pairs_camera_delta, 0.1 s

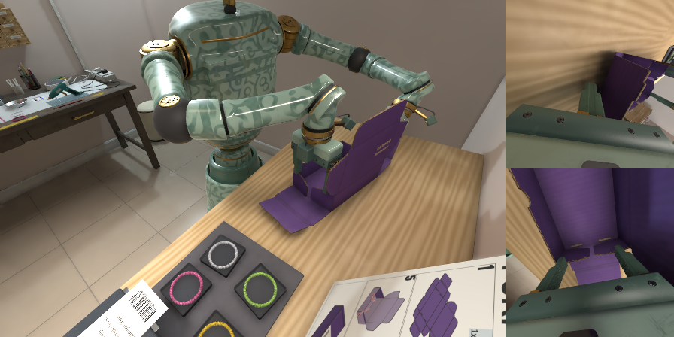R 151 24 592, 7 77 63, 59 47 -65, 89. L 405 -68 753, -44 87 22, -67 -16 -73, 0. Base. Camera 475, -7 -77 -63

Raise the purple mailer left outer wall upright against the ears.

R: position x=+0 y=+10 z=+7 rotation rx=-0.1 ry=-0.2 rz=+0.1 grip=+1 | L: position x=-15 y=+15 z=-5 rotation rx=-0.6 ry=-0.4 rz=+1.1 | base forward=+0 left=+0 turn_left=+0.0
